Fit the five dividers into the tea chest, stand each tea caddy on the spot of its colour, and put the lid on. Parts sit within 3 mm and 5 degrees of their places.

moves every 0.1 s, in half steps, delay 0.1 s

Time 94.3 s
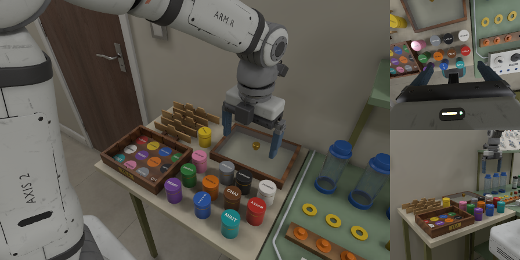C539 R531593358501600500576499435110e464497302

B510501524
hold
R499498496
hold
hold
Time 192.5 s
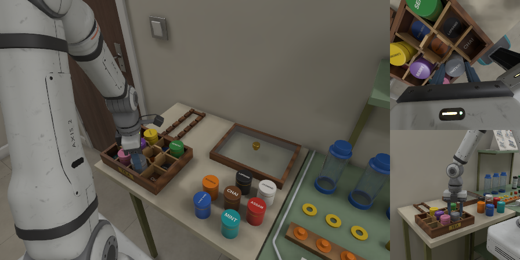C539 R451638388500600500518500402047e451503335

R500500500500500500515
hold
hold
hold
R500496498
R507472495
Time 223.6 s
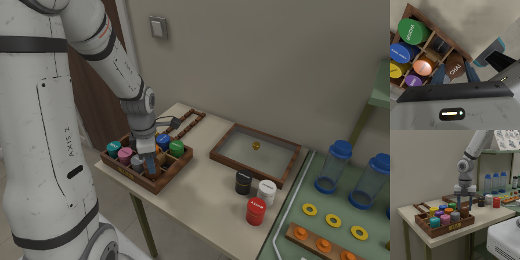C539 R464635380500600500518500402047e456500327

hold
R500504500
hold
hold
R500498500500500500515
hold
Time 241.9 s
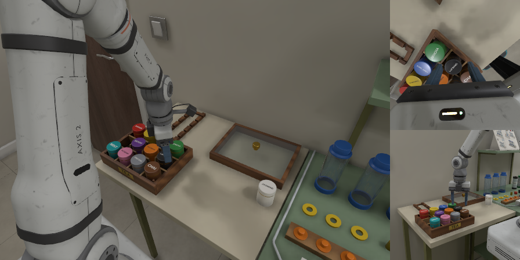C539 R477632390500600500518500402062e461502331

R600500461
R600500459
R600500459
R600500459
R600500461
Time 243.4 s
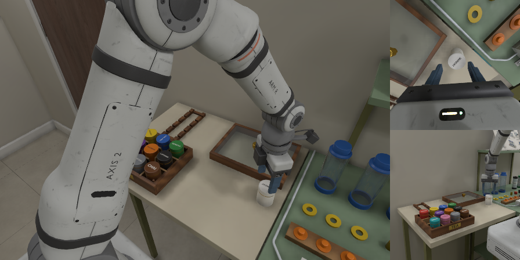C539 R548634360499600500518500402062e494509323

hold
hold
hold
R501508496
R501518494
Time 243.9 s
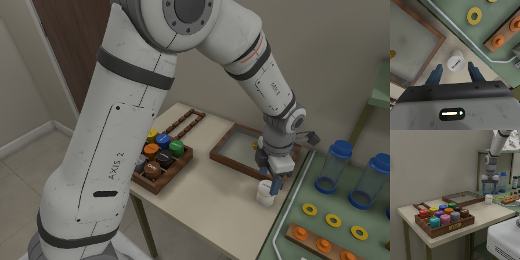C539 R548635360500600500518500402062e494509323

R501528496
R500530498
R500520500
hold
hold
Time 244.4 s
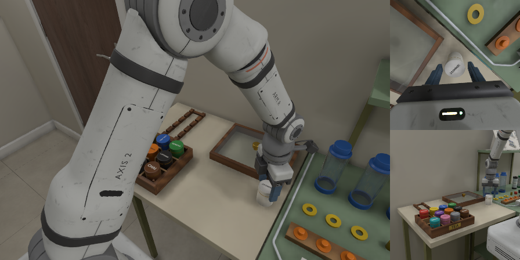C539 R549641359500600500518500402062e498512325

hold
hold
R498500500500500500481
hold
hold
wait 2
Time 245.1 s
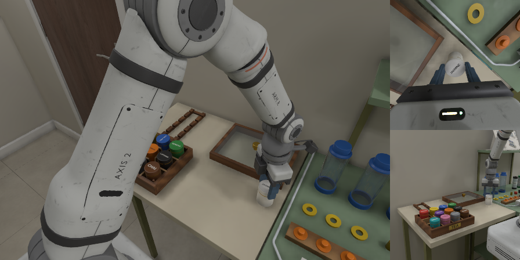C539 R548641359500600500518500402047e498512325

hold
R500494498
R500470500
R500440500
R498412502
R491402504
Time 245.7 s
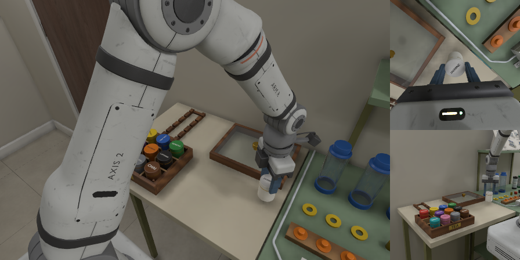C539 R548632359500600500518500402047e494509323

R462424519
R432454535
R411482545
R405494546
R403500548
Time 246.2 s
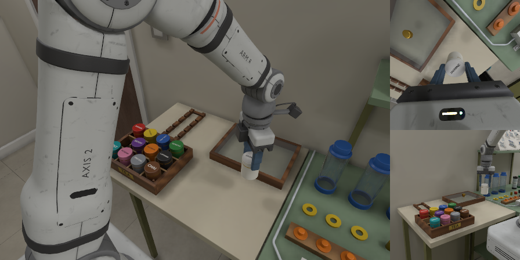C539 R533618367500600500518500402047e480502318

R402500550
R402500550
R403500548
R405500548
R405500548
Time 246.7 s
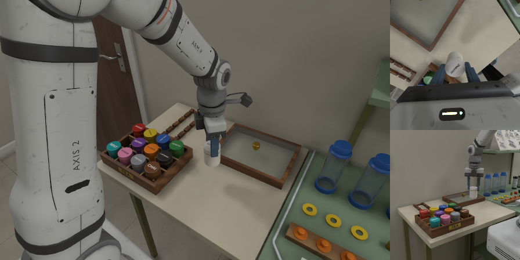C539 R508618380500600500518500402047e469500320

R402500550
R402500550
R402500550
R405502548
R404502550
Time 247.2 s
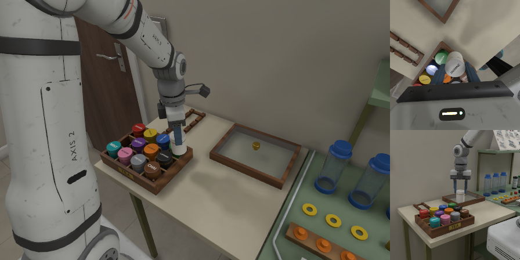C539 R482618394500600500518500402047e461500324

R402500550500500500500
R402500550
R402500550
R404500550500500502500
R404500550
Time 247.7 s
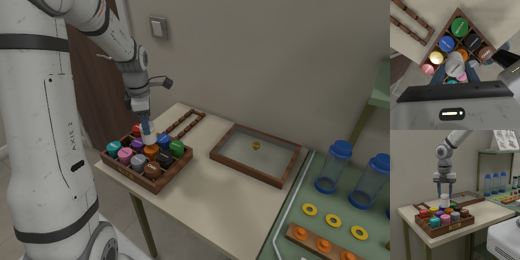C539 R456618407501600500518500402047e453502332

R409502547
R418506543
R443514529
R468522518
R489516506
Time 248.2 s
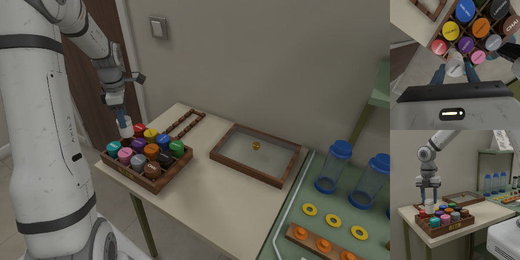C539 R436620417500600500518500402047e445507341

hold
hold
R500500500
hold
hold
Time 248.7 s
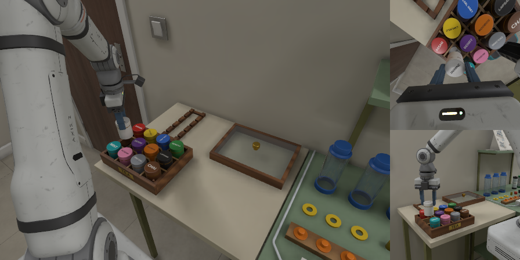C539 R435622418500600500518500402047e444508343

hold
R500520500
R498544500
R498562500
R500566500
R500554500
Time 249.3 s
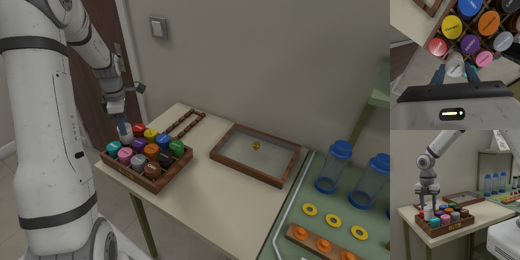C539 R435630418500600500518500402047e444511348

R500538500
R500518498
hold
hold
hold
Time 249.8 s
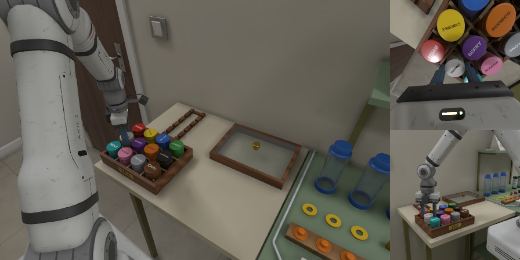C539 R435639418500600500518500402047e443514352

R500500500500500500515
hold
hold
hold
R500494500
R506472499
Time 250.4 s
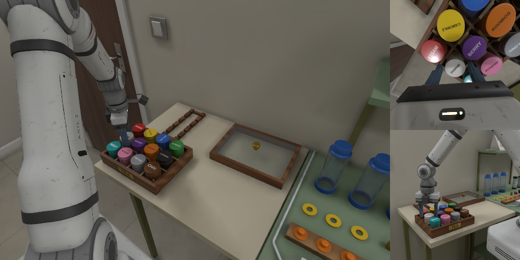C539 R435639418500600500518500402062e443514352

R517452497
R552462494
R587486493
R606500493
R608500491
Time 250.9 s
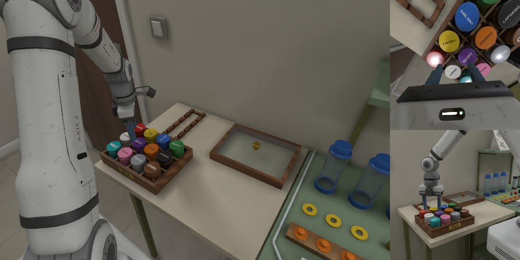C539 R446632417500600500518500402062e448510348

R606498491
R606498491
R606500491
R606500491
R606500491
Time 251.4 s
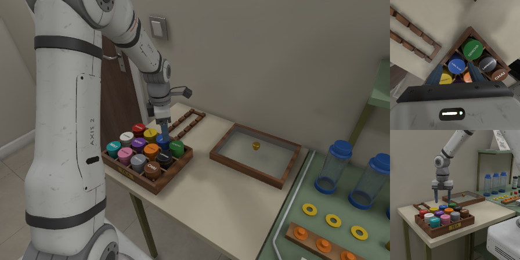C539 R474632414499600500518500402062e461510346

R606500493
R606500491
R606500491
R606500491
R606500493
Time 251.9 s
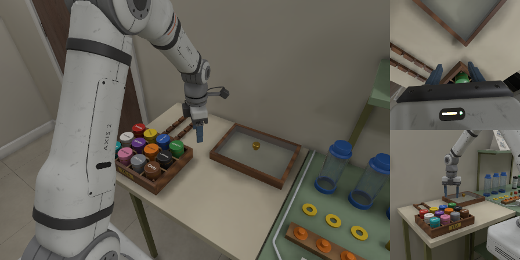C539 R502632411500600500518500402062e474513346

R606498493
R606498491
R606500491
R606502493
R599504494
